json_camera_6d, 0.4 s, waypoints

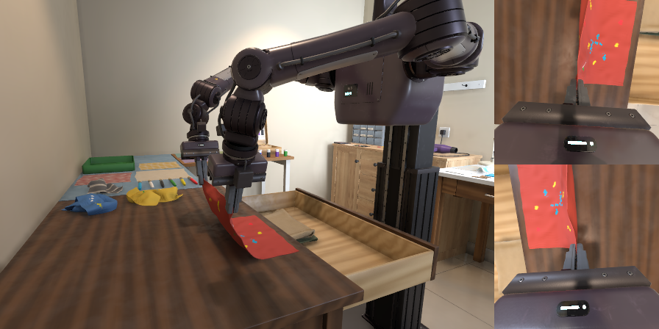R -133 50 835, 13 98 -15, -92 6 -38, 2. L -33 91 599, -13 87 47, 92 -7 38, 2. Base. Camera 451, 0 -99 -17
{"right": {"position": [-0.133, 0.050, 0.835], "rotation": [0.365, -0.188, -0.912, -0.922, 0.064, -0.382], "gripper": 0.002}, "left": {"position": [-0.033, 0.091, 0.599], "rotation": [-0.365, -0.486, 0.794, 0.921, -0.066, 0.384], "gripper": 0.002}, "base": [0.000, 0.000, 0.000]}

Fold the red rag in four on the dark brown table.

{"right": {"position": [-0.125, 0.051, 0.839], "rotation": [0.379, -0.189, -0.906, -0.921, 0.022, -0.390], "gripper": 0.000}, "left": {"position": [-0.025, 0.093, 0.601], "rotation": [-0.348, -0.487, 0.801, 0.922, -0.022, 0.387], "gripper": 0.000}, "base": [0.000, 0.000, 0.000]}
